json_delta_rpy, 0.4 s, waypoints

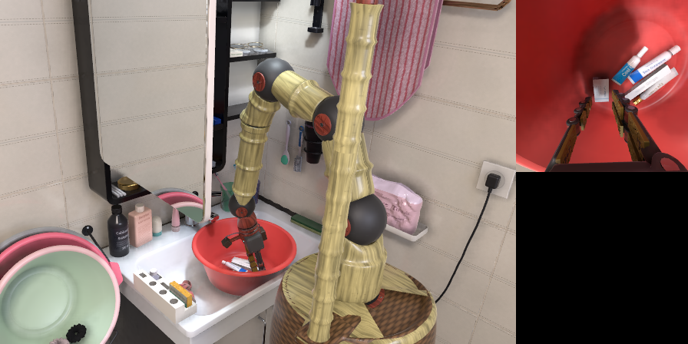R 420 -115 50, -11 -27 -96, 91 -41 1, 42. Camera -426 836 971, 63 -67 -40, -71 -70 6

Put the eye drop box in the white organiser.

{"arm": {"position": {"x": -0.2, "y": 0.0, "z": -21.0}}}
